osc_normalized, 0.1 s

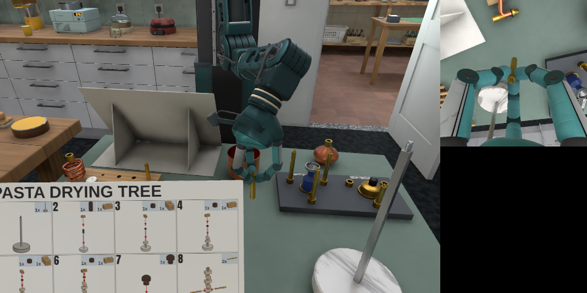R 443 54 183, 0 -1 -100, -65 76 0, 5, tips 0 -14 150, 8 5 148, -9 5 148. Base. Camera 935 -8 550, -86 -2 -51, -2 100 -1

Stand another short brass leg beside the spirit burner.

[-0.028, 0.146, -0.002, -0.001, 0.007, 0.097, 0.88, 0.000, 0.000, 0.000, 0.000, 0.000, 0.000, 0.000, 0.000, 0.000, 0.000, 0.000, 0.000]
